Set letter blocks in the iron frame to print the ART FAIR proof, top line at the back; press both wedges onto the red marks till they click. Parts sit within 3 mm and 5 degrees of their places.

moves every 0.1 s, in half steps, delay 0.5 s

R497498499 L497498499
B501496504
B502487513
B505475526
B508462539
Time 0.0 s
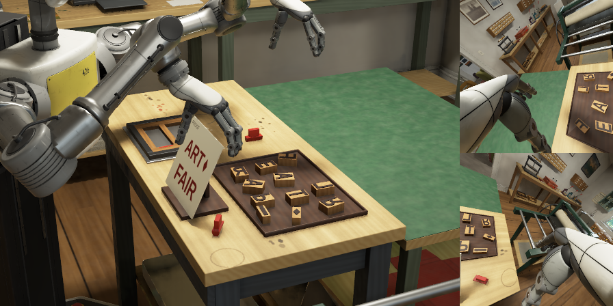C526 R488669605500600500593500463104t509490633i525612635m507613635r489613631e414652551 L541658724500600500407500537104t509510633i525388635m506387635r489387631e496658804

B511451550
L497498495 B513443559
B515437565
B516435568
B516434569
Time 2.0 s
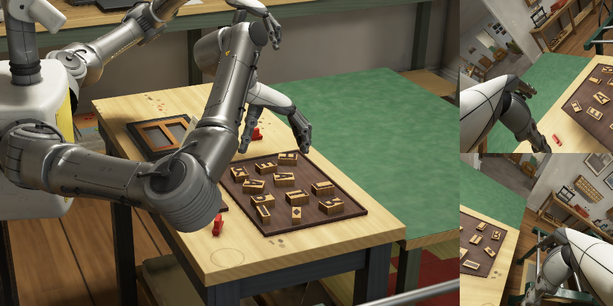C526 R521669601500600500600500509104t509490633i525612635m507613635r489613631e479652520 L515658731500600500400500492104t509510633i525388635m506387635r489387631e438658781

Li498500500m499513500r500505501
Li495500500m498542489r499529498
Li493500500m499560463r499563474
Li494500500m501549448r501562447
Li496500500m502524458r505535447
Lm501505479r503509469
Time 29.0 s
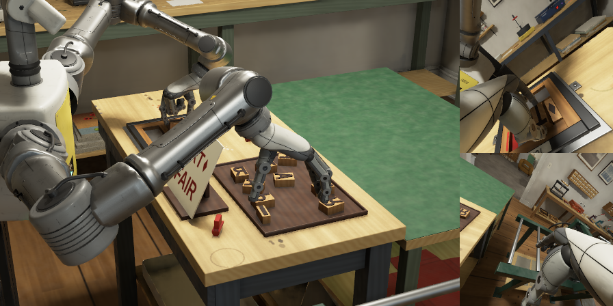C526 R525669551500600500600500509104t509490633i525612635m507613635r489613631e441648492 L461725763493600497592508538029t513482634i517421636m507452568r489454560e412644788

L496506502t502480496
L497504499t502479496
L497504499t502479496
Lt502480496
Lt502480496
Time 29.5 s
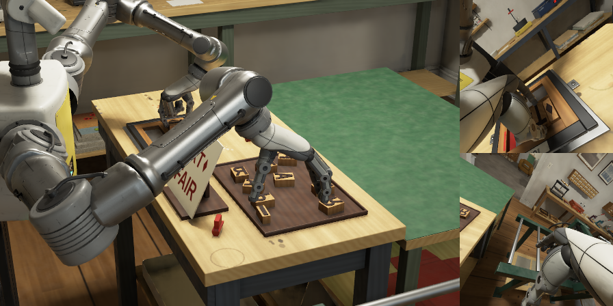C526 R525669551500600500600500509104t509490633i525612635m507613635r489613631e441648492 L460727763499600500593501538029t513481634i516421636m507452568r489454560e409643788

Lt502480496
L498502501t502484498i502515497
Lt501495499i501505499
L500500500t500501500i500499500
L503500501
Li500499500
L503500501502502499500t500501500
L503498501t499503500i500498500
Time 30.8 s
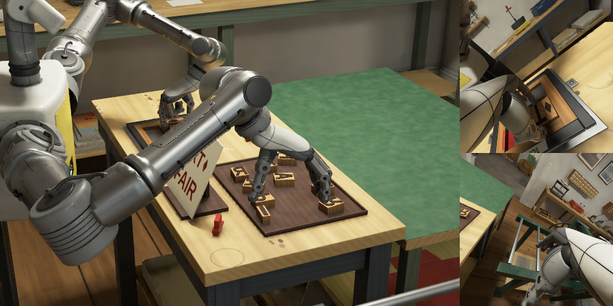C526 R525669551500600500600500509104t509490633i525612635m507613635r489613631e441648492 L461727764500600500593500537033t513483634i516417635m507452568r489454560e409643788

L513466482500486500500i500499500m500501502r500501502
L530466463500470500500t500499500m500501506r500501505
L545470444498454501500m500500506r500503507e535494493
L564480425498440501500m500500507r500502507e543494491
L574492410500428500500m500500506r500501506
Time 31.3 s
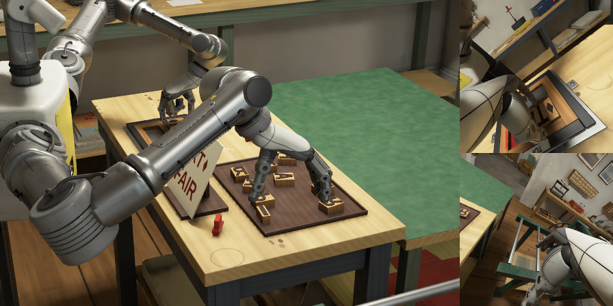C526 R525669551500600500600500509104t509490633i525612635m507613635r489613631e441648492 L461723763500600500592500539035t513485634i516416635m507452568r489454560e409642788

L580498404499422498500m500501505r500500504
L579498403499420498500m500500503
L579498403498420496500m500500502r500500501
L579500403498420496500e533496489
L579500403498420496500e536494487
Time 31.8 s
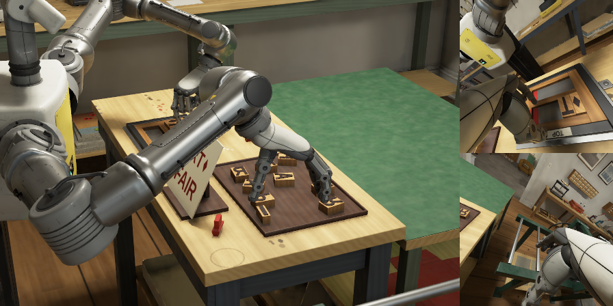C526 R525669551500600500600500509104t509490633i525612635m507613635r489613631e441648492 L472717750499600501573500569035t513485634i516415635m507452576r489457568e414641787

L581498402498420496500e542494484
L581498402498420496500e548490479
L580500404499420494500e555480471
L574498410499426494500e561468461
L567496414497434495500
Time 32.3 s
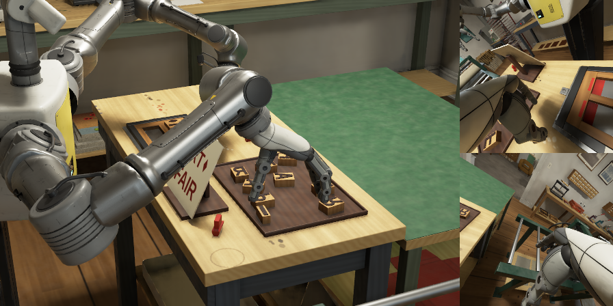C526 R525669551500600500600500509104t509490633i525612635m507613635r489613631e441648492 L493718726498600501511499599034t513485634i516415635m507453580r489456571e424642784

L564496416498436496500e569510463
L566498412500432496500e579554466
L572500411499428494500
L579500407499424494500
L581498402499420494500
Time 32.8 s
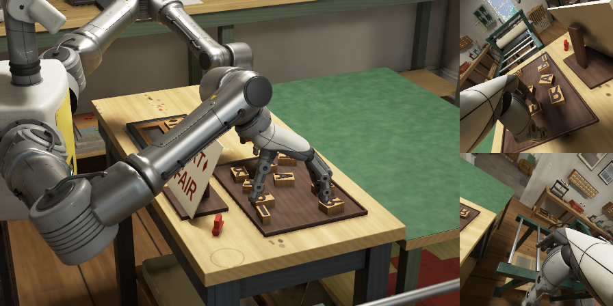C526 R525669551500600500600500509104t509490633i525612635m507613635r489613631e441648492 L514718702498600501446498584034t513485634i516415635m507453580r489456571e437637777

L582498399500420496500
L581498402502420495500e607520361
L581498402503420496500e598512340
L577498406503424496500e583512333
L567498418503434496500
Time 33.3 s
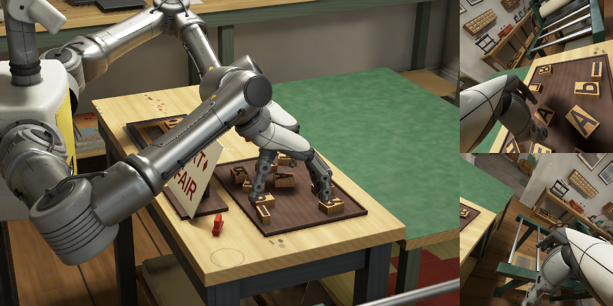C526 R525669551500600500600500509104t509490633i525612635m507613635r489613631e441648492 L533718680498600500407498537034t513485634i516415635m507453580r489456571e459645765

L552498436503448496500
L534498457503464496500
L519498476501478497500
L507498492
hold
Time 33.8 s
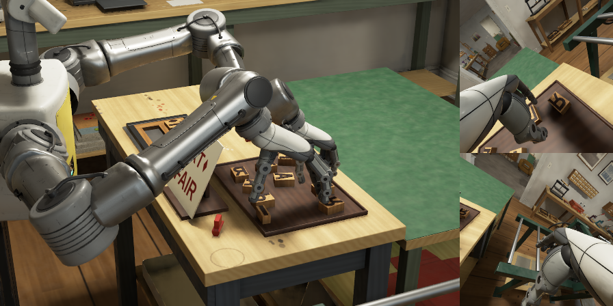C526 R525669550500600500600500509104t509490633i525612635m507613635r489613631e441648492 L553718655498600499405498470034t513485634i516415635m507453580r489456571e484649730

hold
hold
hold
hold
L497498504
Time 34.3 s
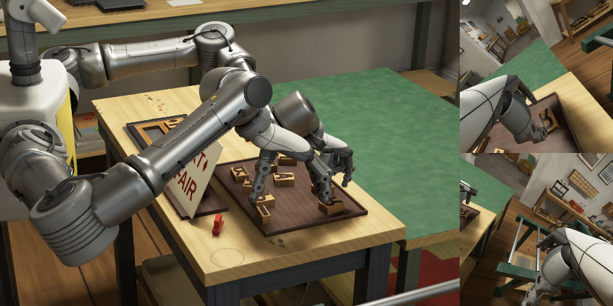C526 R525669551500600500600500509104t509490633i525612635m507613635r489613631e441648492 L560717647499600500414499449034t513485634i516415635m507453580r489456571e489652709

L496498505
hold
hold
hold
L498510501t499503500i500496500
L498522501
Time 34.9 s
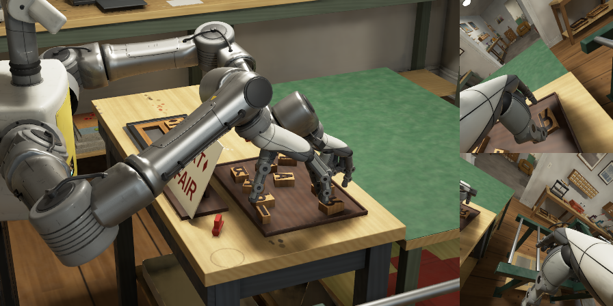C526 R525669550500600500600500509104t509490633i525612635m507613635r489613631e441648492 L560718647500600500414500449034t513485634i516415635m507453580r489456571e489652709

L497530504
L497532504
L496530502e503516489
L496526502
L498516501
L499512503500498500500
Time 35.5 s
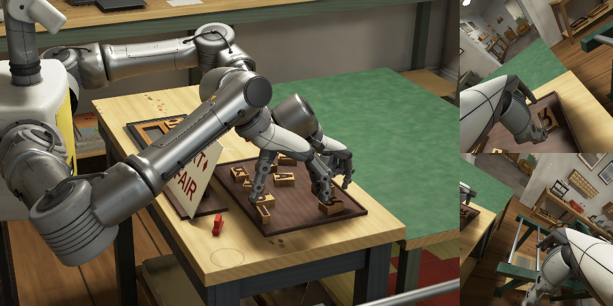C526 R525669550500600500600500509104t509490633i525612635m507613635r489613631e441648492 L560720647500600500414500449038t513486634i516412635m507453580r489456571e490654709

hold
hold
L496498502
hold
Lt500499500i500502500
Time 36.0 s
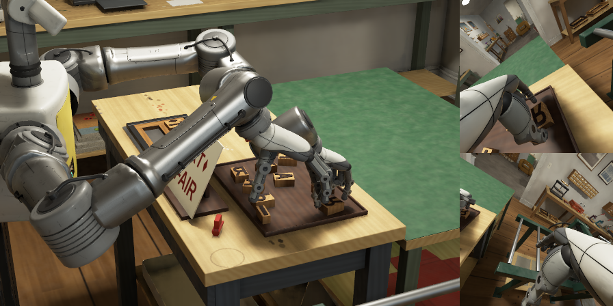C526 R525669550500600500600500509104t509490633i525612635m507613635r489613631e441648492 L560727647500600500414500449039t512487634i516411635m507453580r489456571e490657709

Lt501495500i500505500
Lt501492500i500509500
Lt501491500i500510500
Lt501492500i500511500
Lt500501500i501503500
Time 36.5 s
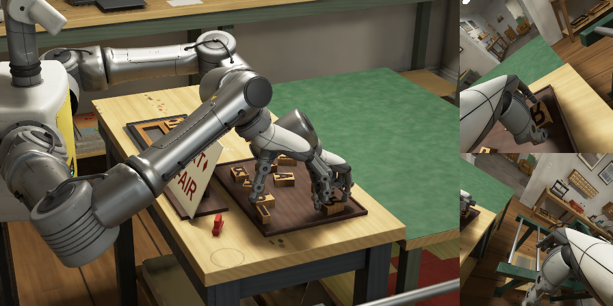C526 R525669551500600500600500509104t509490633i525612635m507613635r489613631e441648492 L560728647500600500415500448039t512487634i516411635m507453580r489456571e490658709

Lt500493499i502510498m500500498r500500498
Lt501485497i503517496m500500496r500500497
L498496501t501481497i502518496r500500497
L498482501t502478496i502520496m500500497r500500497
L496466505500502500500t501478496m500500497r500500497
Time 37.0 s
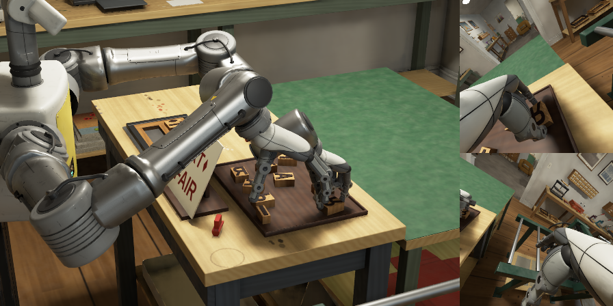C526 R525669551500600500600500509104t509490633i525612635m507613635r489613631e441648492 L560728647500600500415500448029t513481634i516419636m507453580r489456571e490658709

L487444514499510498500t502479496m500500497r500500497
L475436525500520500500t502479496m500500497r500499497
L458446545500538500500t502479496i501520495m500500497r500499497e476462586
L443468563500554500500t502479496m500500497r500499497e460468619
L427486583499570498500t502479496m500500497r500499497e441482648
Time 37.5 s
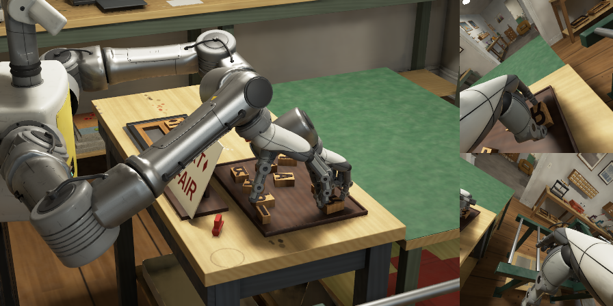C526 R525669551500600500600500509104t509490633i525612635m507613635r489613631e441648492 L560726647500600500414500448028t513481634i517421635m507453576r489456567e490657708

L416496593500580500500t502479496m500500497e421494661
L412498598500584500500t502479496m500499498r500499499e405496656
L412500598498584501500t502479496m500499498r500499499e391492643
L412500598498584501500t502479496m500499499e383484624
L411500596496584502500t502479496e383466599
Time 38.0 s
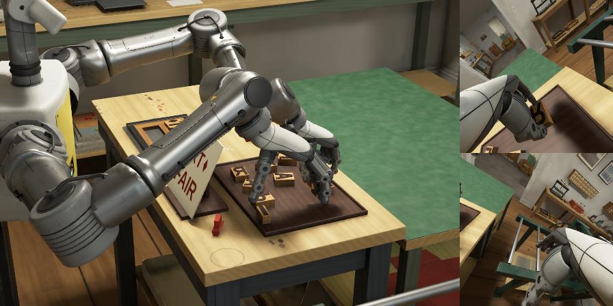C526 R525669551500600500600500509104t509490633i525612635m507613635r489613631e441648492 L551715657501600500403501477028t513481634i516421635m507453571r489455562e485648726

L419500589496576502500t502479496
L428498582496570502500t502479496
L434498576498564501500t502479496
L437498573498562501500t502479496e439504535
L436498571498562501500t502479496e446536538
